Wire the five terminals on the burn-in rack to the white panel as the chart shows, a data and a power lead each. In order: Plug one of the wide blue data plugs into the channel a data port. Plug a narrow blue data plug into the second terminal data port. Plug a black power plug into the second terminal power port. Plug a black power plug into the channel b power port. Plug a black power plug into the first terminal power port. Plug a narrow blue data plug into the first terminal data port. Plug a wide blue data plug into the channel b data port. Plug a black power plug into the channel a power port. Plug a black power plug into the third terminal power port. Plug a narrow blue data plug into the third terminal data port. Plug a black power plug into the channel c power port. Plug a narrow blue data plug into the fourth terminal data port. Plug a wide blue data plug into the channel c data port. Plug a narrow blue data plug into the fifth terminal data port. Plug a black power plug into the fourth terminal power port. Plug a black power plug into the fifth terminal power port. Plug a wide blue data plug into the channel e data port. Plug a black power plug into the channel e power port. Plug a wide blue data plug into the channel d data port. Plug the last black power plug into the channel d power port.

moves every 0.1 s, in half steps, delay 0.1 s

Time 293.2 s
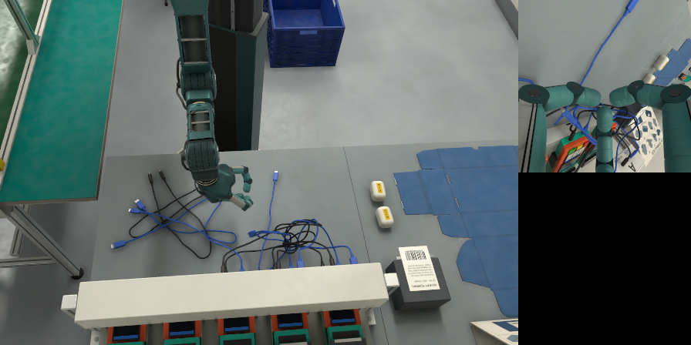C559 R502744383565575513575434505019t500483637i515509636m485509636e469703440

R535520540505464509500
R537524538508466511500
R539528536512466514500
R540530532513468518500m501500500
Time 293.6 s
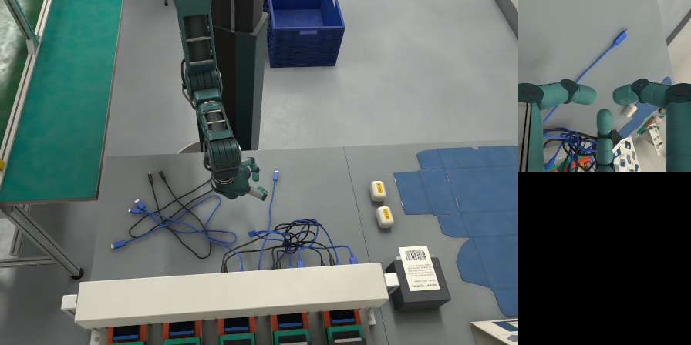C559 R509749392554578532576439522022t500481637i517510636m483510637e473702439

R540532528515474522500
R541532524515478524500
R539530520514484528500
R534528515511490532500
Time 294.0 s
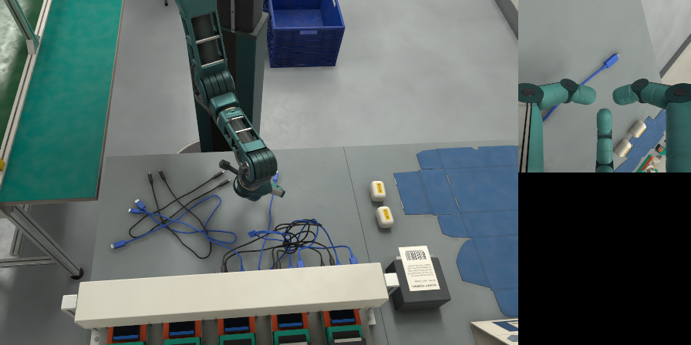C559 R517756398532580550580449531022t500481637i517510636m484509637e483698432

R527522510505496533500
R522516503500500530500
R514510498498502524500
R509506497497502518500
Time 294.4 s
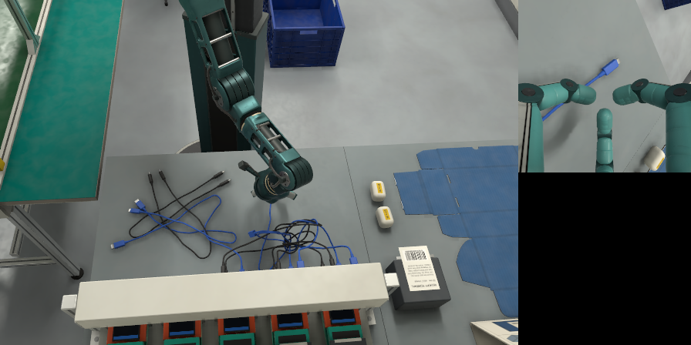C559 R522760400514583554588465531022t500481637i517510636m484509637e492693427

R504504499497502510500
hold
hold
R500498500500500500500
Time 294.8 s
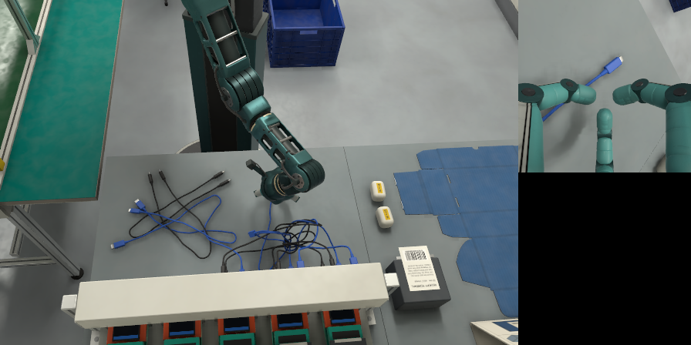C559 R523761400507585552591473531022t500481637i517510636m484509637e496690425

R500500502
R498508514
R496518528
R494524538500502500500
R494526540
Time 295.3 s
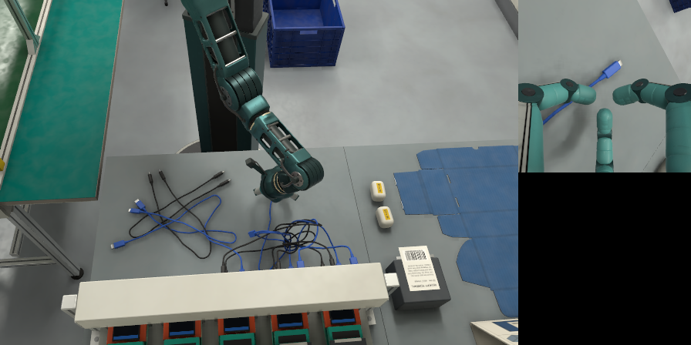C559 R523763403507585552591473531022t500481637i517510636m484509637e494693429

R495528532
R497528520
R501524508
R501518504
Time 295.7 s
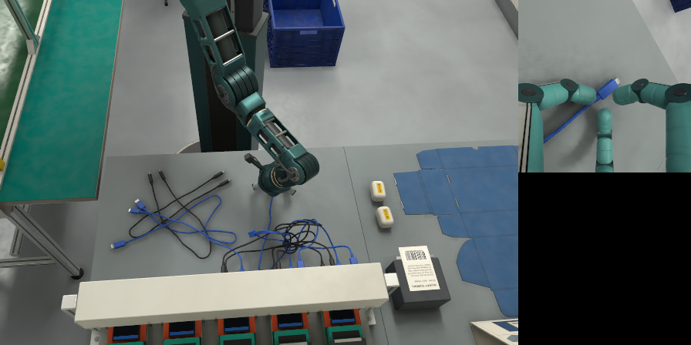C559 R522769409507585552592473530022t500481637i517510636m484509637e493694432

R500510500
hold
hold
Rt500503500i498499500m502499500
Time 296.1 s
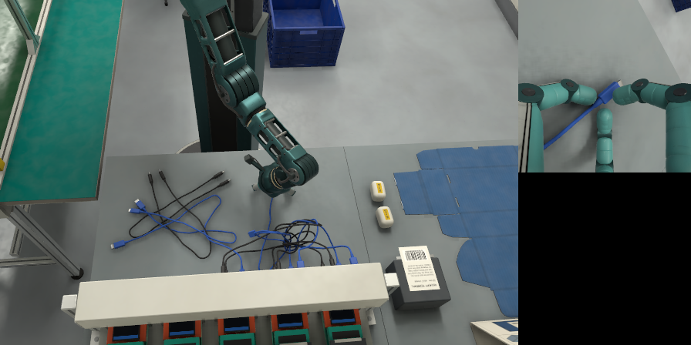C559 R522770409508585552592473530021t500481636i517510636m484509636e493694431

Rt500505500i496498500m504498500
hold
Rt500504500i496498500m504498500
Rt500504500i496498500m504498500
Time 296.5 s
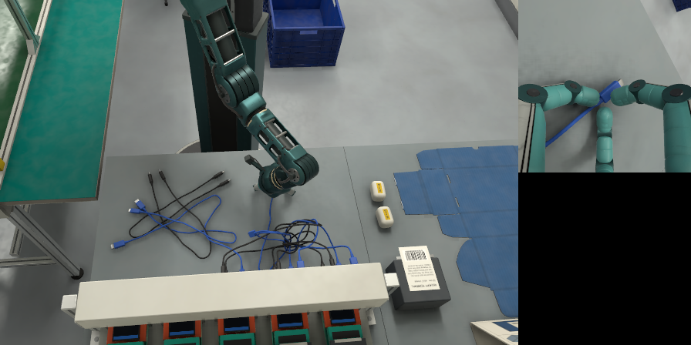C559 R522770409508585552591473530013t500486636i513508636m487508636e493694431

Ri496498500
Rt500504500i496498500m504498500
Rt500502500i496498500m501499500
Rt500499500i496498500m499501500
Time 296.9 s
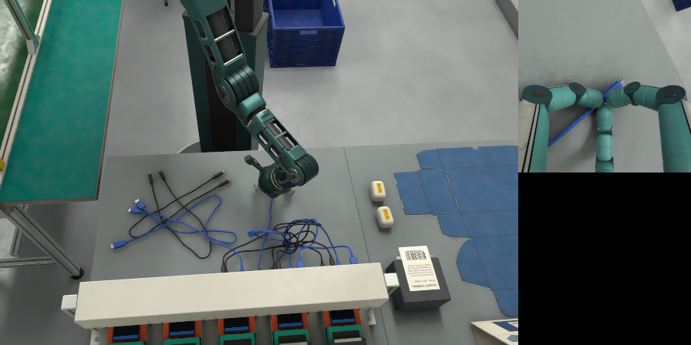C559 R522771409508585552591473530005t500489637i509505636m490506636e493694431

R497504504t500501499i498499499m502499499
Rt500505497i495497496m506496496
Rt500504498i497498497m505497498
Rt500505497m505497497
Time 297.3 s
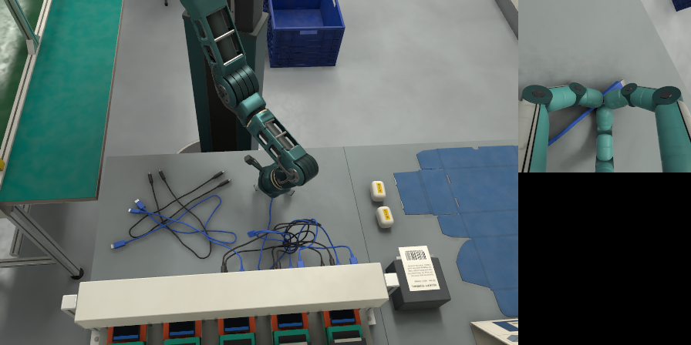C559 R522771409508585552591473530003t500489637i506503635m490506636e493694431

Rt500505497i497498498m506497497
Rm506496496
Rt500506496i496498497m507496495
Rt500507496i495497497m508495495
R497502504
R497496504t500508495i494497496m510495494
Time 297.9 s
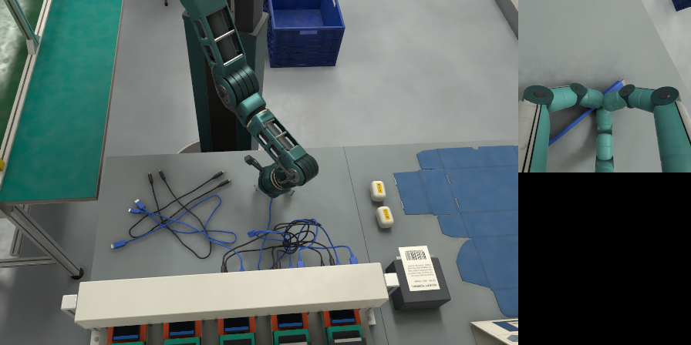C559 R522771409508585552591473530002t500490637i505503634m490506636e493694431

R497490504t500509494i493496494m511494492
R500478500t500508494i494496495m510494493
R498470500502502500500t500507495i495497496m508495494
R496476497503504492500
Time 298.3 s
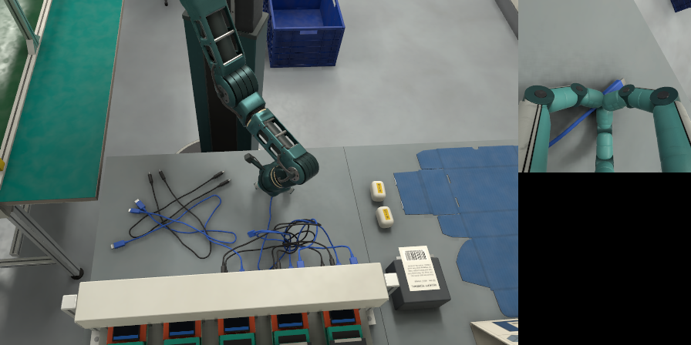C559 R522767409508585552592473530001t500490637i505503635m491505637e492695433

R495486493502508484500
R492488489500512476500
R486484486500516470500
R482480485499520467500
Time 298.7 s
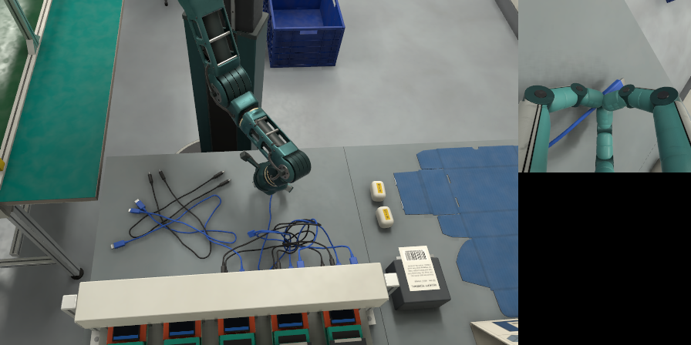C559 R521764408523583552589461523001t500490637i505503635m491505637e484699435

R480476485497522469500
R476474486494524471500
R474474486494526473500
R470474487493530477500
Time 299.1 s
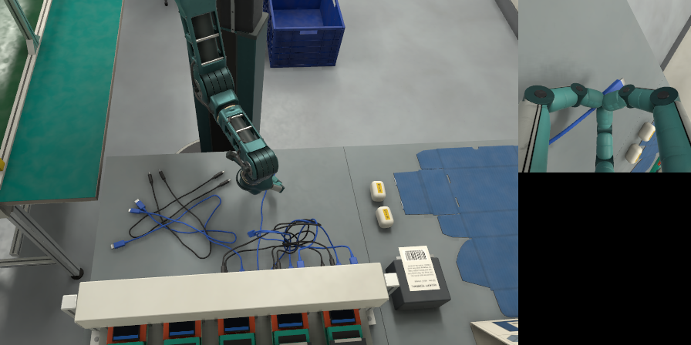C559 R517758404549576543581442510001t500490637i505503635m491505637e474703442

R468472485493532481500
R466474485494532483500
R464476485494534485500
R464476485494536487500
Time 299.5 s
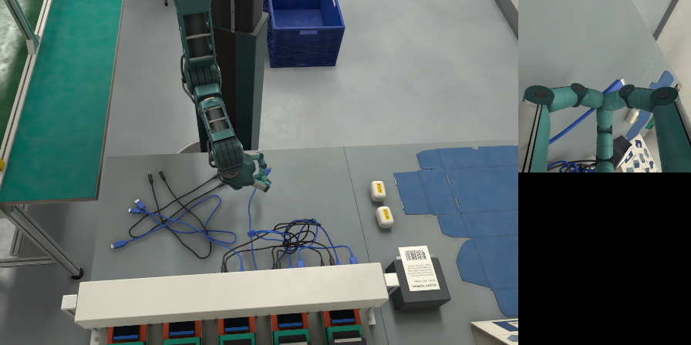C559 R511752401567570525573431496001t500490637i505503635m491505637e468705450

R464476485496536489500
R466478485497536491500
R466480483497536491500
R466482483499536492500
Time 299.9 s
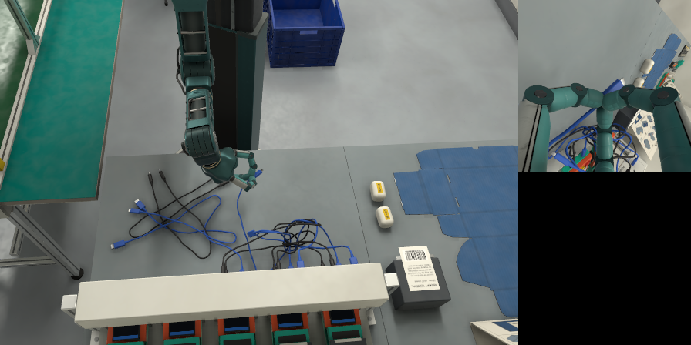C559 R503747397576565503564426479001t500490637i505503635m491505637e465706457

R466482483499536494500
R466482483501536494500
R466482481501538492500
R466484481501538492500
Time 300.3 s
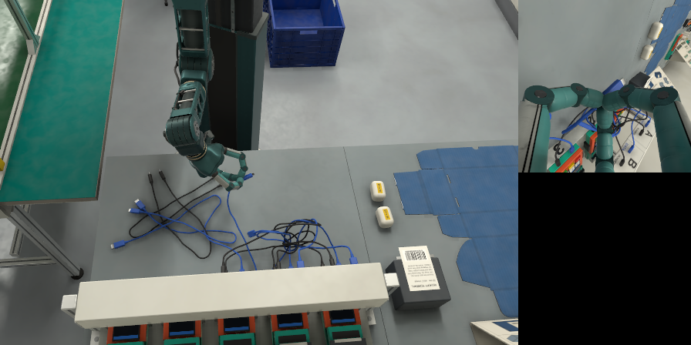C559 R496743392577560481552423464001t500490637i505503635m491505637e465706462

R468484481501536494500
R468484481503536494500
R466484481505538493500
R467484479505538493500
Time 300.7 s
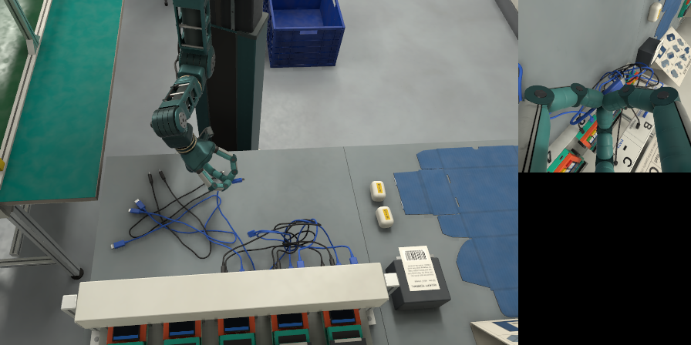C559 R489739387572557461536421450001t500490637i505503635m491505637e465706465

R467486477503536492500
R467486477503536492500
R467486475505536491500
R467488475507536491500
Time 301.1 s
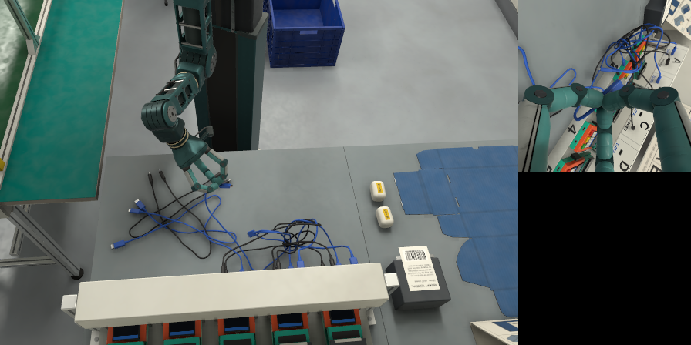C559 R481736382563555444516421440001t500490637i505503635m491505637e465706465

R468490473507536491500
R470492471507536491500
R472494470510536489500
R474498468510534489500
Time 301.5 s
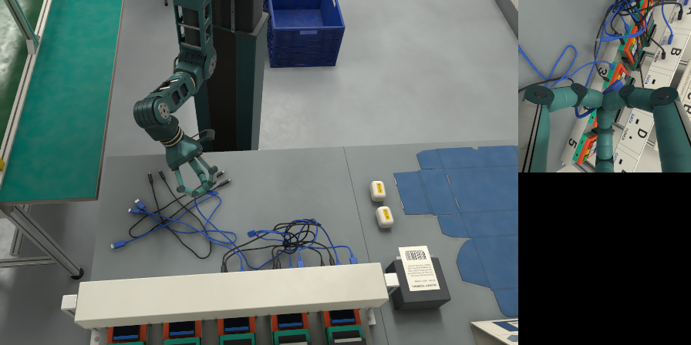C559 R474734376550554432493425435001t500490637i505503635m491505637e465706463

R474504468510534489500
R477508466512534490500
R481512465514534488500
R485516463514532488500
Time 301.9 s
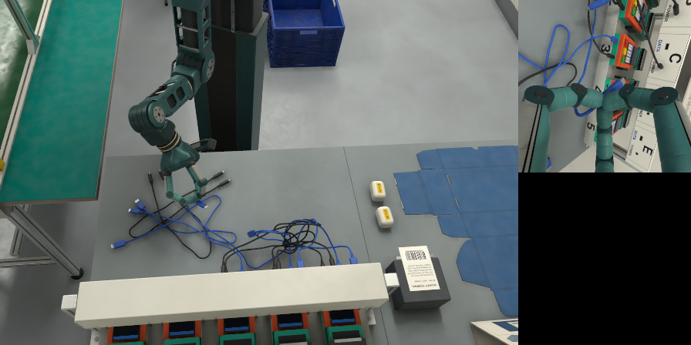C559 R468735368536557426470432433001t500490637i505503635m491505637e463706459

R487520464516532488500
R493524467516532486500
R495526467516532486500
R497528467516530488500
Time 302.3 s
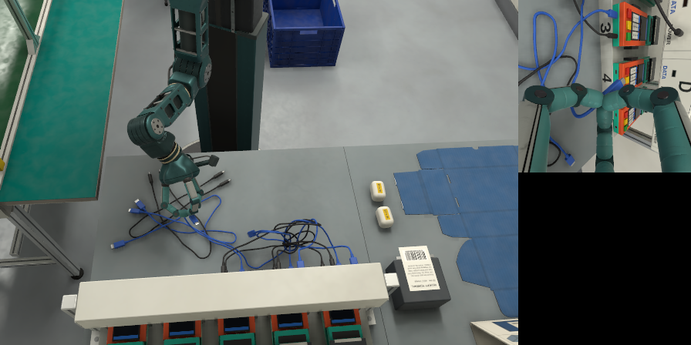C559 R466739362525562426451442435001t500490637i505503635m491505637e462705455

R501530466518530489500
R503532468518532489500
R503532468518532489500m509495493
R505532468518530489500t500508494i494496495m510494492
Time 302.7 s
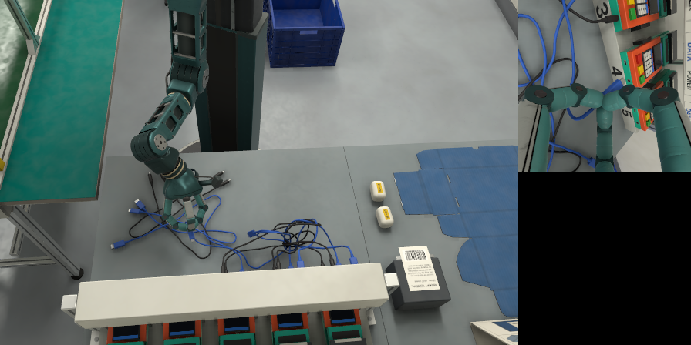C559 R465747354513570430429457444001t500490637i505503635m491505637e461704447

R507532467518528490500t500509494i493496494m511494492
R506536458513522494500i492496494m511493491
R505540450507512497500
R503532450
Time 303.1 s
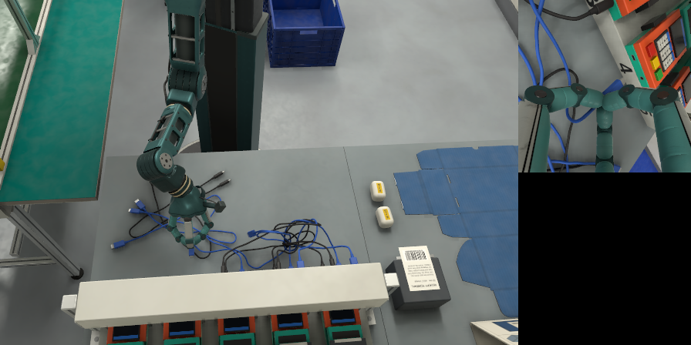C559 R466755346505577437417468454001t500490637i505503635m491505637e460702437

R504518456
R502508472
Rt500508494i494496495m510494492
R500500500500500498500t500507495i495497496m508495494
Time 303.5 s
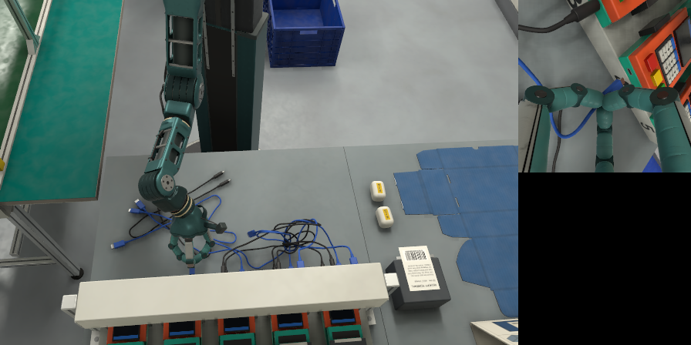C559 R467759338505578437417468454001t500490637i505503635m491505637e460699431

R500498502
R500498500500500500500
R500500500
hold
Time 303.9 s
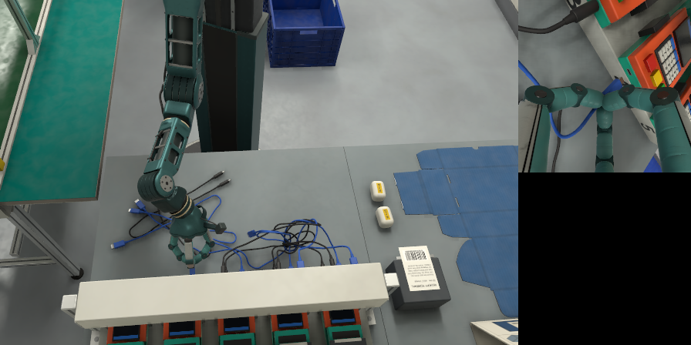C559 R467759338505578437417469454001t500490637i505503635m491505637e460699431

R505494493
R511488483
R506494485
R499504492
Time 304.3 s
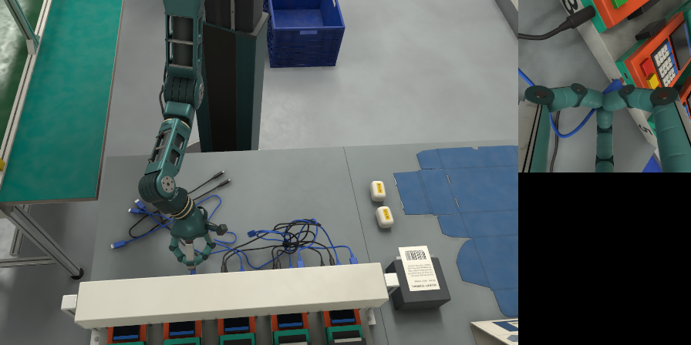C559 R468757336505577437417468454001t500490637i505503635m491505637e460698429

R497506495
R495504495
R495506495
R497508495
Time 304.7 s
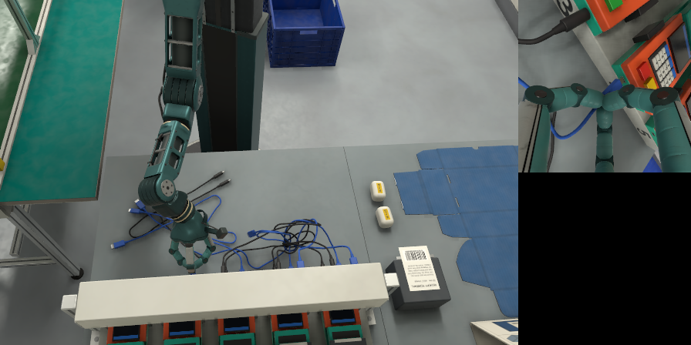C559 R467759335505578437417468454001t500490637i505503635m491505637e459697427

R499504494
R501500492m509495493
R501496490t500508494i494496495m510494492
R502496488t500509494i493496494m511494491
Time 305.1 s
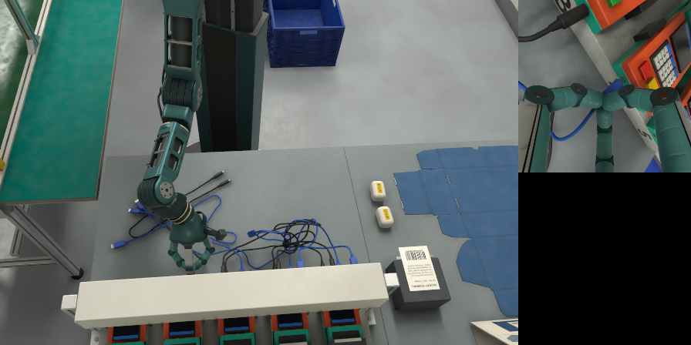C559 R467759334505578437417469454001t500490637i505503635m491505637e459697426

Ri492495494
hold
hold
R502496486497500504500
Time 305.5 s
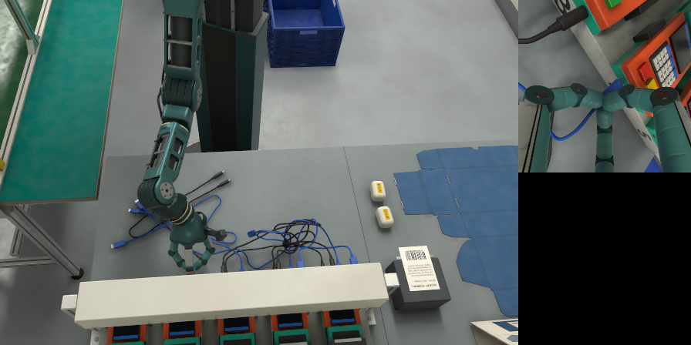C559 R467759334505578438417469454001t500490637i505503635m491505637e459697426

R503496482497500508500
R503496478498500512500
R504494476498500514500
R502494472
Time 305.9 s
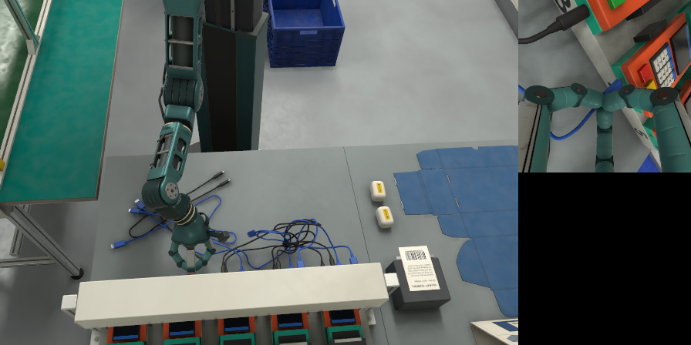C559 R467759334499578438420463454001t500490637i505503634m491505637e461697425

R502496472496500501500
R501498478497500491500
R499496478499500482500
R499496478500500476500
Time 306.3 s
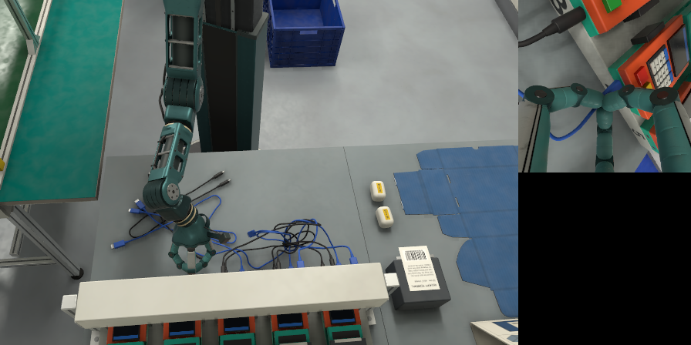C559 R468759333502578438418465454001t500490637i505503634m491505637e460696425

R499496480499502480500
R501498480499500494500
R503498480497500508500
R502496488496500512500
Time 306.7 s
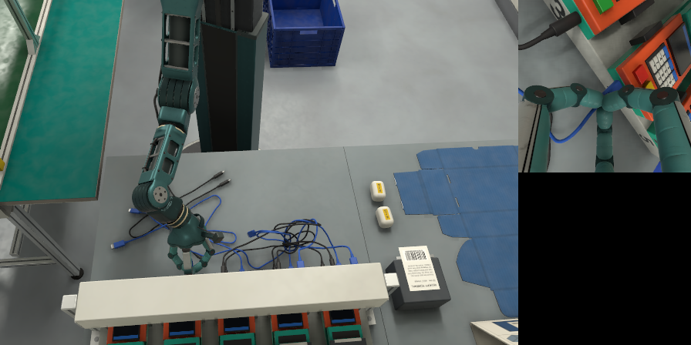C559 R468759333508578438416472454001t500490637i505503634m490506637e458695423

R501498496497500508500
R500500502
R499500506
R499500508
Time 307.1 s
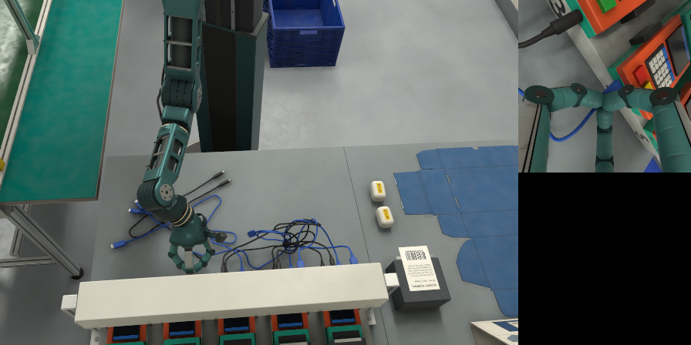C559 R468759333506578437417469454001t500490637i505503635m491505637e459697425

Rt500507495i495497496m509495493
Rt500508495i494496495m510494493
Rt500509494i493496494m511494492
hold
R499500504t500504495i497499496m506497493
R499498504t500495498i507504499m497502497
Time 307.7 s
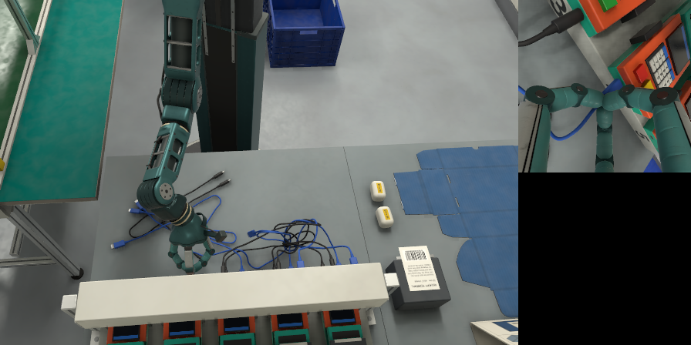C559 R467759333506577437417469454001t500490638i505503635m491505637e459697426

R499492508t500488500i513508501m491505499
R498484514t500487502i513508503m489506501
R499474520t500492501
R498468526m496502501
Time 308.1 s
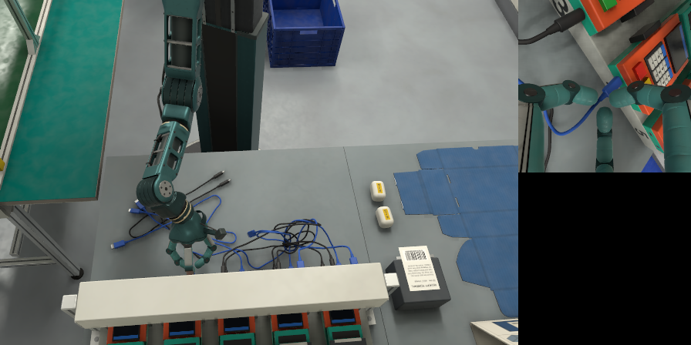C559 R467756335506578437417469454024t500479637i516510636m483510636e459698429

R497476518t500500499
hold
hold
hold
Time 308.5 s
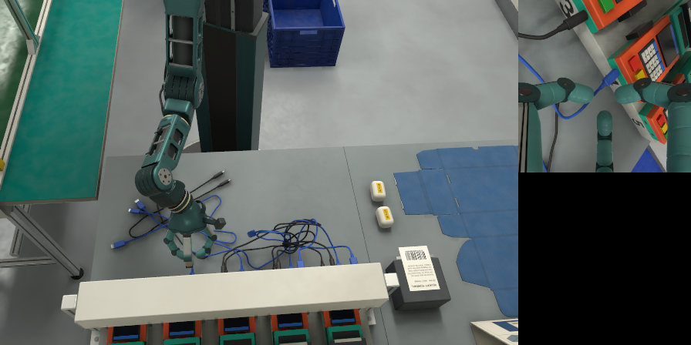C559 R467752338506578437417469454028t500478637i519511637m481511637e460699431

hold
hold
R499492522t500495500i505503500m496502500
R499482548498500500500t500493500i507504500m494504500
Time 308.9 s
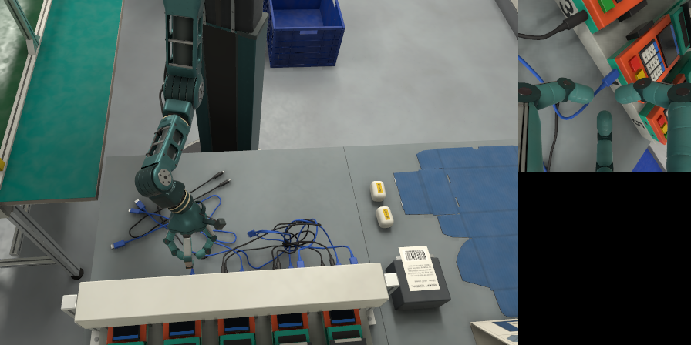C559 R467752338506578437417469454028t500478637i519511637m481511637e460700433

R507476576488500496500
R521474592479498493500
R541478593473494488500
R556484583472490484500t500499500
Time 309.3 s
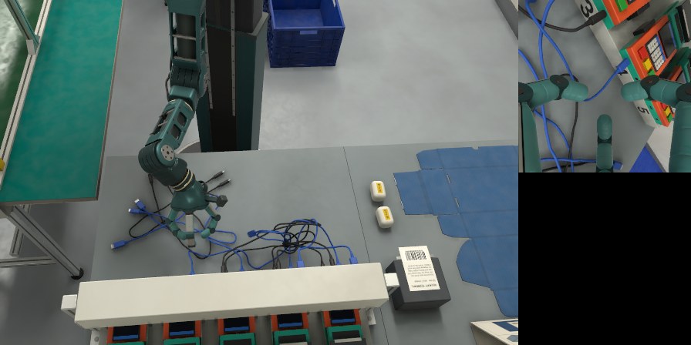C559 R470747355509571430416467456042t500471636i525515637m475515637e463705455

R573492565475484478500
R584502549479480477500
R584512523485480480500
R579520502490480484500
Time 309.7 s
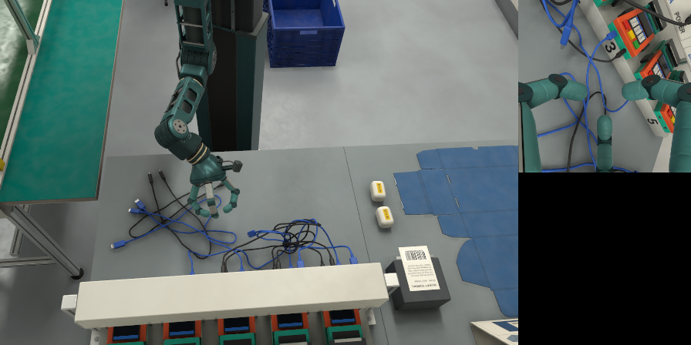C559 R487746367527555421417472452043t500470636i526515637m474515637e466706469

R564520489496484489500
R546516487501490494500
R526510490
hold
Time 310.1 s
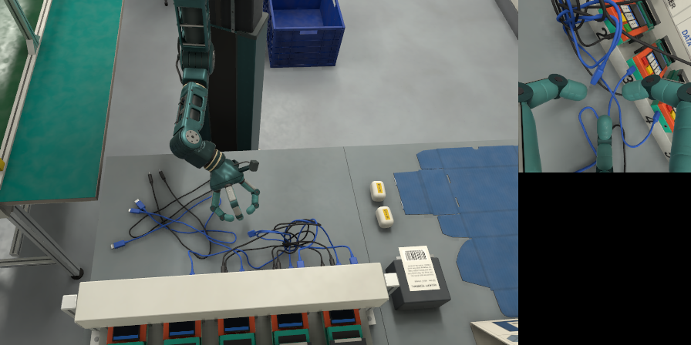C559 R499749365538551423420476445043t500470636i526515637m474515637e465706465

hold
hold
hold
R508510485500498502500
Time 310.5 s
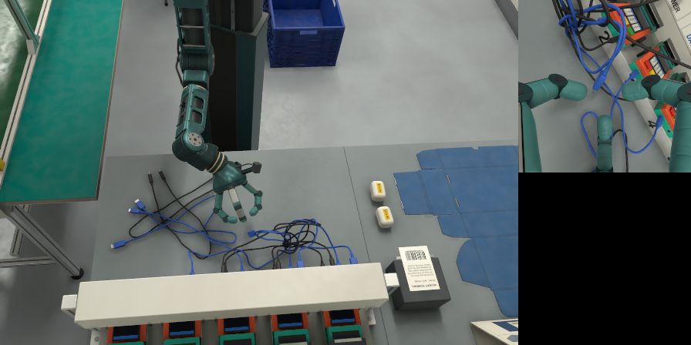C559 R500750365538551423420476445043t500470636i526515637m474515637e465706465

R517522470501498504500
R522526463503498505500
R519526464504498503500
R514520474
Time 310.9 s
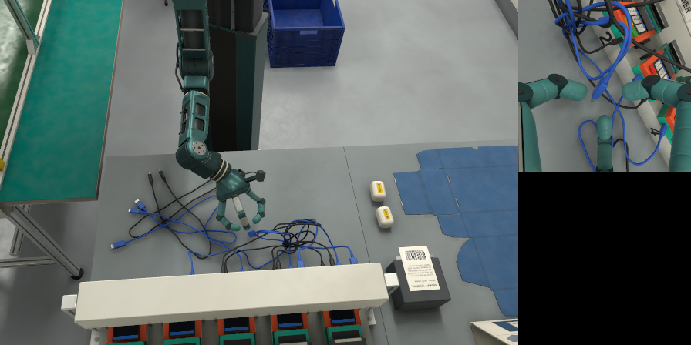C559 R503754359538553424422475443043t500470636i526515637m474515637e465706456

R509512483
hold
hold
R500500500
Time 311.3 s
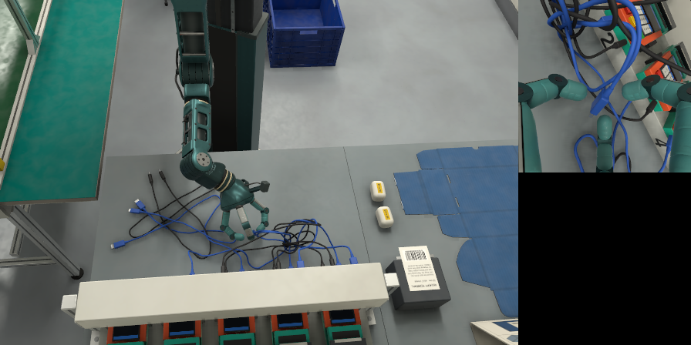C559 R505756356538554425422475443043t500470636i526515637m474515637e465705453

hold
Rt500504500i497498500m503498500
Rt500506500i495497500m505497500
hold
Rt500504500i495497500m505497500
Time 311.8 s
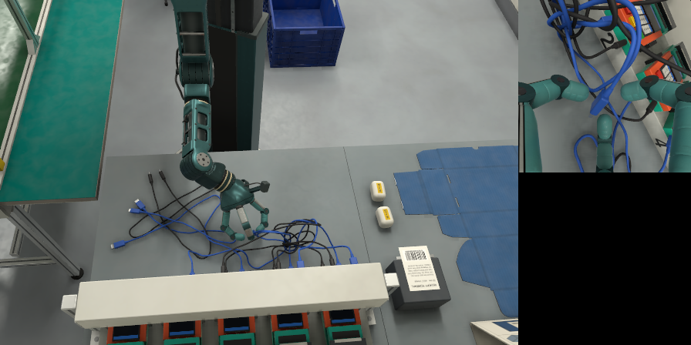C559 R505756356538554425422475443037t500473636i523514637m477513637e465705453

Ri495497500m505497500
Rt500503500i495497500m505497500
Rt500503500i495497500m505497500
Rt500504500i495497500m505497500
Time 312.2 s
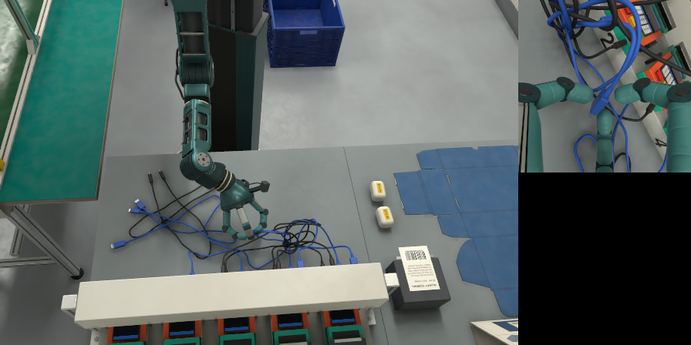C559 R505756356538554425422475443024t500478637i517510637m483510637e465705453

Rt500504500i495497500m505497500
Rt500504500i495497500m505497500
Rt500504500i495497500m505497500
Rt500502499i495497499m505497499
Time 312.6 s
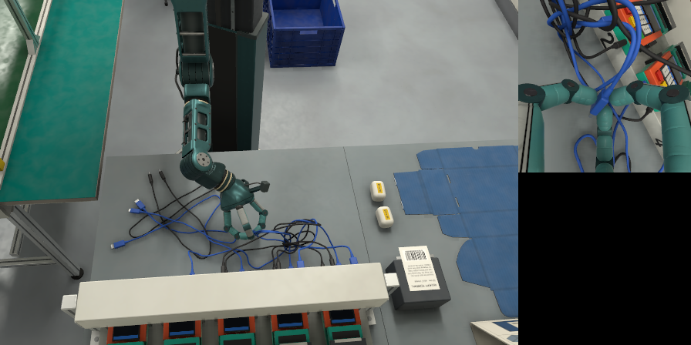C559 R505756356538554425422475443013t500483637i511507637m489507637e465705453

Rt500499499i495497499m501500499
Rt500501499i498499499m502499499
Rt500506498i495497496m506497496
Rt500509495i491495492m510494492
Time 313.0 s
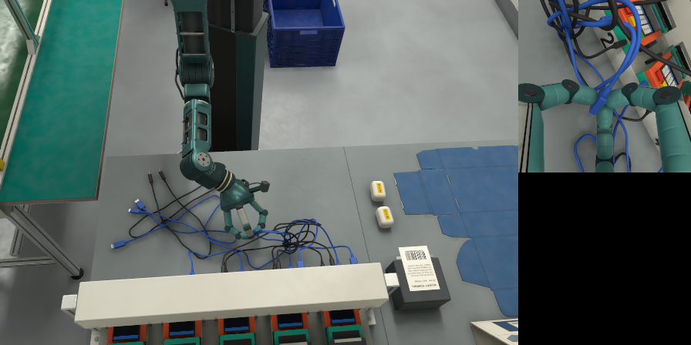C559 R505756356538554425422475443009t500482637i508505637m491505637e465705453

Rt500511494i488493490m513493490
Rt500511493
hold
hold
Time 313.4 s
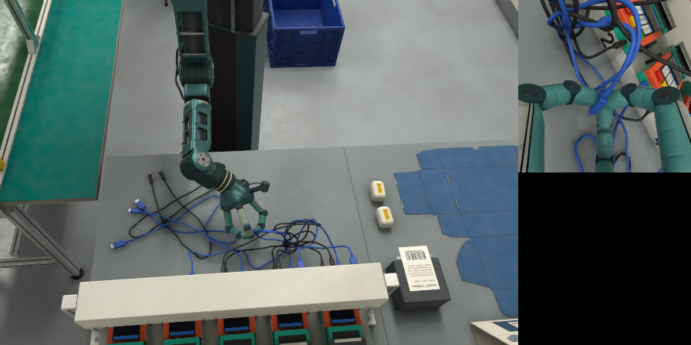C559 R505756356538554425422475443006t500483637i507504636m492504636e465705453

R499502506506504503500
R498502514514508504500
R497504522521514505500
R496506526525518508500
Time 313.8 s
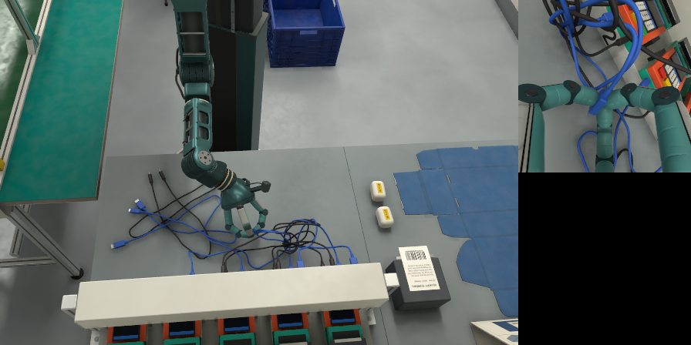C559 R504757358534559427420478445006t500483637i507504636m492504636e466705455

R498508528527518508500
R500510528529518508500
R500512524529518508500
R503514523529518508500
